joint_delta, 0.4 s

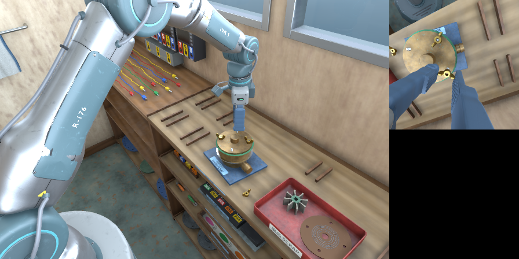R joints -13 44 84 0 52 54, 647 137 137, 0 0 -100, 66 75 0, 31. Torso joints 234. Base. Camera 162 -356 676, 41 65 -64, 80 -59 -8

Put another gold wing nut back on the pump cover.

R500507502500489500494 B500500500
